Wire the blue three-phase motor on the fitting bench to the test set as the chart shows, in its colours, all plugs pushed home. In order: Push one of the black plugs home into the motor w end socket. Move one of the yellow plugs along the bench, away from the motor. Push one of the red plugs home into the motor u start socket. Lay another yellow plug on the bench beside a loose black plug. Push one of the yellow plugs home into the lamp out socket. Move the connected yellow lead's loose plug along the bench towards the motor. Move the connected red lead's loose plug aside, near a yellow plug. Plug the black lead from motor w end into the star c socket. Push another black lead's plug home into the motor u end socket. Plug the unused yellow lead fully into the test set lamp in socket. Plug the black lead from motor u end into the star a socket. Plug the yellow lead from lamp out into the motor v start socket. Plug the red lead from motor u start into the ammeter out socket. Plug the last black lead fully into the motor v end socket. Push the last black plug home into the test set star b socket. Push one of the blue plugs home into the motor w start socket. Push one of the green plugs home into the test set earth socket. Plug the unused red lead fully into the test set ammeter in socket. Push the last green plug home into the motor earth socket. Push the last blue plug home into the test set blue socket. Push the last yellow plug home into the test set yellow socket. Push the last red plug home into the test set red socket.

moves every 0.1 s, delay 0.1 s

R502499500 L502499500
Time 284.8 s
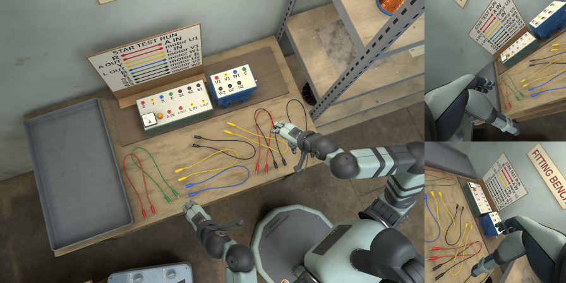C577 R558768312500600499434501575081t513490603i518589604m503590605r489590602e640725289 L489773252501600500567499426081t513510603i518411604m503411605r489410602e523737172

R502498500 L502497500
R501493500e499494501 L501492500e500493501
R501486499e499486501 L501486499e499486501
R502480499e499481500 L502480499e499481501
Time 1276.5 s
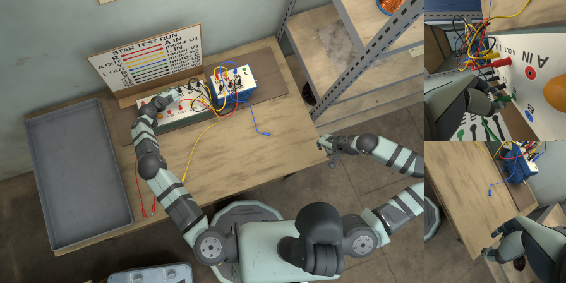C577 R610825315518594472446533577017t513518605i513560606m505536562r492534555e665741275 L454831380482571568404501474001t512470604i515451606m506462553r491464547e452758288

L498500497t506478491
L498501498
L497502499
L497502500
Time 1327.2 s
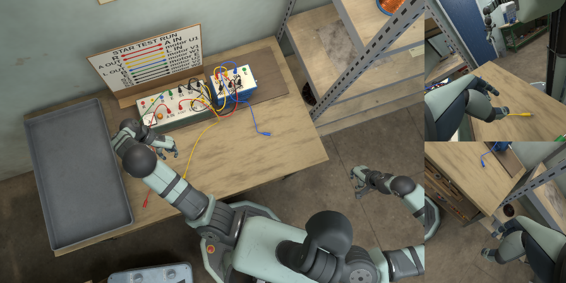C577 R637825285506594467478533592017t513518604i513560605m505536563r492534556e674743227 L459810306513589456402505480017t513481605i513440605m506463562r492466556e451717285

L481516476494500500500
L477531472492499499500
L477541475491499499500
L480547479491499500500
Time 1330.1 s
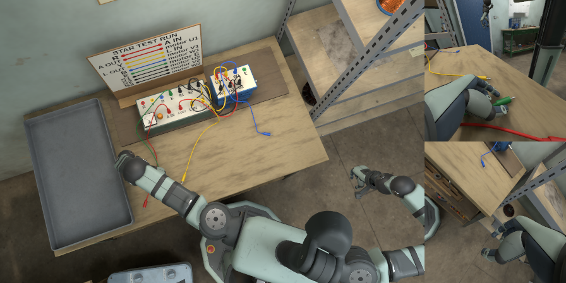C577 R637825285507594467478533592017t513518604i513560605m505536563r492534556e674742227 L445859283520571432404500473013t513478604i513443605m506463563r491466555e439766286

hold
hold
L500501499t499499500i500501500
Lt499496500i500505500
hold
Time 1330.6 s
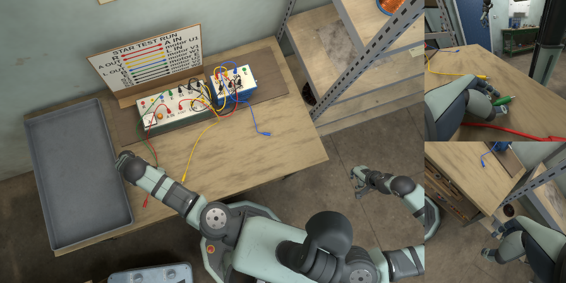C577 R637825285506594467478533592017t513518604i513560605m505536563r492534556e674742227 L445859283520571432404500473013t514479604i513443605m506463563r492466555e439766286

Lt499495500i500505500
Lt499496500i500507500
Lt499496500i500507500
Lt498496500i500508499
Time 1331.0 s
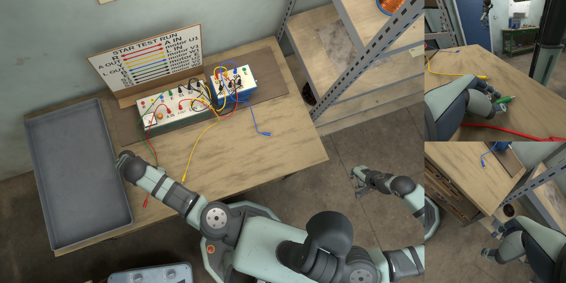C577 R637825285506594467478533592017t513518604i513560605m505536563r492534556e674742227 L445859283520571432404501473007t514474605i513446606m506463563r492466555e439766285

Lt499496500i501510499
Lt499499500i500507499
Lt500492497i502512496m500500499r500500499
L500501498t500485494i503518492m500500497r500500497
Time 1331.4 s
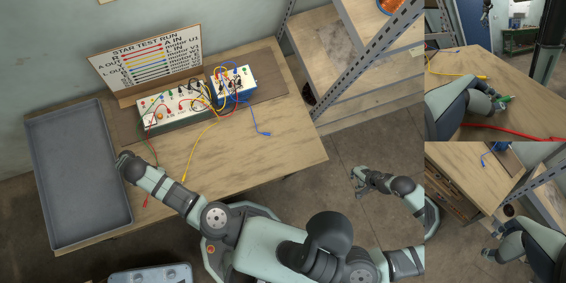C577 R637825285506594467478533592017t513518604i513560605m505536563r492534556e674743227 L445859283520571432404501473003t514472605i514451607m506463563r492466555e439766285

Lt501480491i504522489
Lt501480492i503522489m500500497
Lm500500497r500500498
L500500499r500500498
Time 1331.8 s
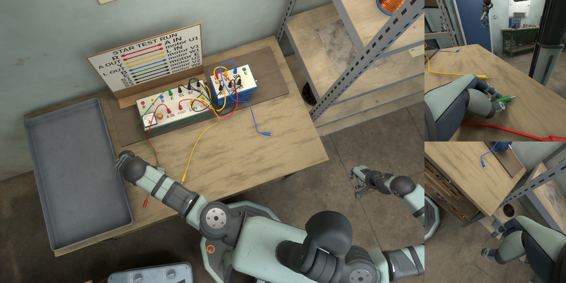C577 R637825285507594467478533592017t513518604i513560605m505536563r492534556e674743227 L445859283520571432404500473001t514471604i514452606m506463560r492466553e439766285

Lm500500497r500500498
hold
Li504521490m500500497r500500498
L500494500
L500483500501500501500
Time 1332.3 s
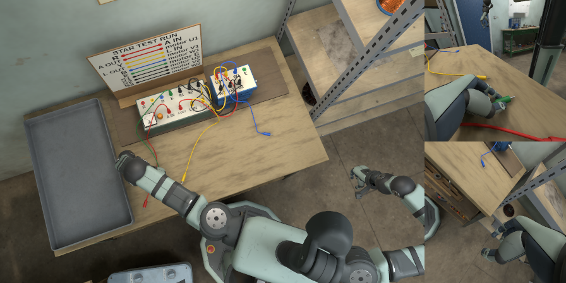C577 R637825285506594467478533592017t513518604i513560605m505536563r492534556e674742227 L445859283520571432404501473002t514472604i513453606m506463556r492466550e439766285

L500476499502500502500t501486496i503516494m500499498r500499498
L501474498503499502500t500488496i502514495
L501473497504498502500t501486495i501516493
L500473497504498503500t502483494i500518492r499499499e505475505
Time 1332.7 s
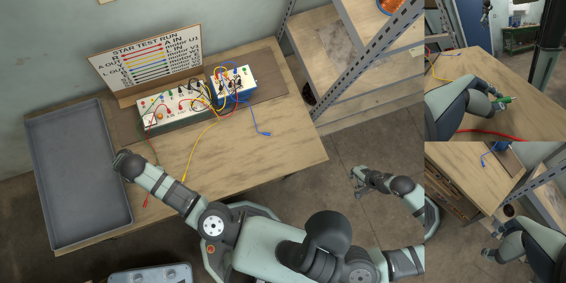C577 R637825285507594467478533592017t513518604i513560605m505536563r492534556e674742227 L445851283519573434404499472002t512472604i517453606m506462553r492465548e439756287

L500467497504498504500t503481493i503520491e510471510
L502457498506498504500t503479492i504521490r500499500
L503450498508497504500r500499500
L504449497508497505500
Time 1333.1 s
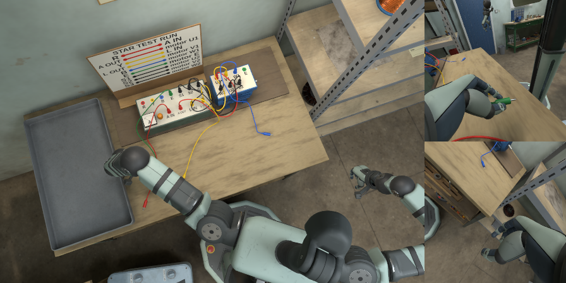C577 R637825285507594467478533592017t513518604i513560605m505536563r492534556e674742227 L445836283516579441405496469002t511472604i515454606m506462553r491464547e443741290

L506450498507497505500t505479492
L507449499507497505500
L508450500507497505500
L510450502508497505500
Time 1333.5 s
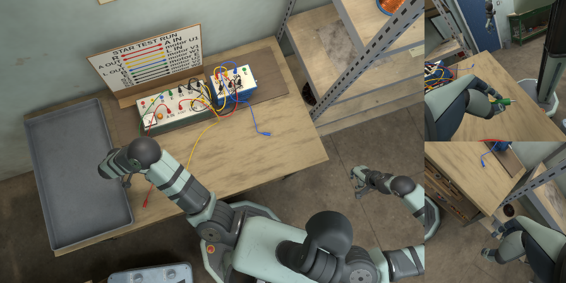C577 R637825285507594467478533592017t513518604i513560605m505536563r492534556e674742227 L448814283512587452407493464002t509472604i514454605m506462553r491464547e454720292

L513451504508498505500
L515452505507498504500
L517453507507497504500t506482494i502517493
L520456508508497505500t507480493i503519491e534466471
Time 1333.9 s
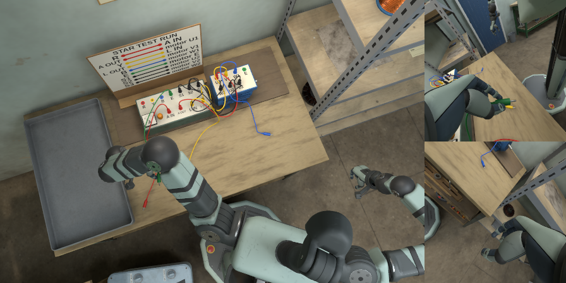C577 R637825285507594467478533592017t513518604i513560605m505536563r492534556e674742227 L453793286506593464409490459002t509472604i514454605m506462553r491464547e469702286

L523458511508497505500t507482494i502517493e537469468
L526460514508497505500t506488497i500511496
L529464517507497505500t506489497i501509496
L533469520508497505500t504489497i502510496
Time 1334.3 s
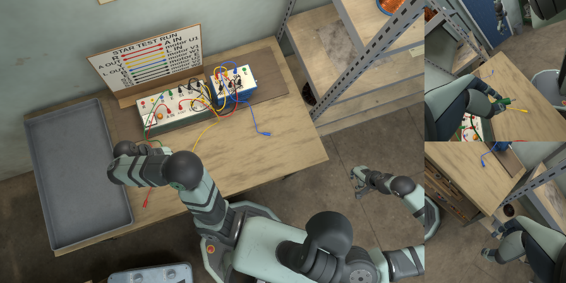C577 R637825285506594467478533592017t513518604i513560605m505536563r492534556e674743227 L462774292500597475412488454003t511473605i514454606m506462553r491464547e485689273

L534475522508497504500t502489497
L533480523508497504500
L531486523507498504500
L529491522506498504500t501488496i501511496
